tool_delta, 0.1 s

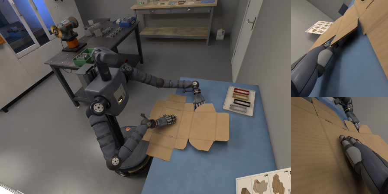R 27 1008 742, 25 96 13, 83 -29 47, 32, tips 55 104 74, 27 146 93, 4 157 97, -18 146 93, -40 122 86. L 330 1000 864, 22 87 -44, 17 41 90, 27, tips 54 -104 74, 26 -141 101, 4 -151 105, -17 -145 97, -39 -120 89. Base. Camera 1783, -8 67 73, 99 12 0

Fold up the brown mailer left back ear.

R500494508505501500485t500500500i500494508m501491512r501497504l499501496 L519475494506513504503t501500500i500497496m500494489r500500500l499498497 B500500500
